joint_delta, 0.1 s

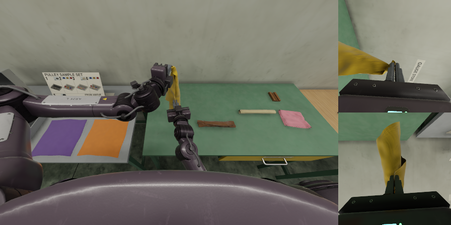R joints -19 -4 -30 116 23 -17 -19, 522 -34 1151, 97 14 -21, -15 99 -3, 2. L joints 82 43 -102 127 27 -63 -18, 556 2 1345, 94 -32 -12, 13 1 99, 2. Torso joints 945. Base. Head 0 56. Camera 127 0 1643, 56 0 -83, 0 -100 0

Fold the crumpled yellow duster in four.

R504524500516503481459498 L403547658516276535661499 B500500500
